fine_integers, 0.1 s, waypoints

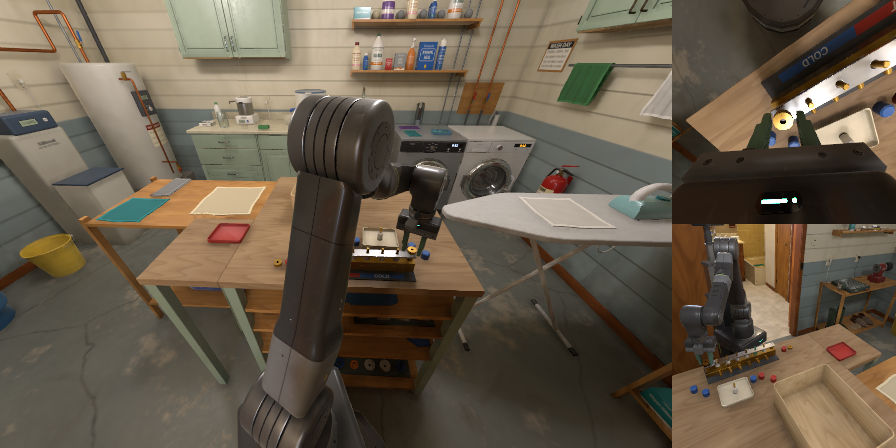R 315 -429 950, 0 0 -100, 77 64 0, 35. Base. Camera -87 -32 1415, 76 -28 -58, -35 -94 0
31454,-42946,94951,-13237,-28436,-4,3481,0,0,0

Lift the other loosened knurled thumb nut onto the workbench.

31338,-42977,95028,-24800,-19225,90,3481,72,28,-9
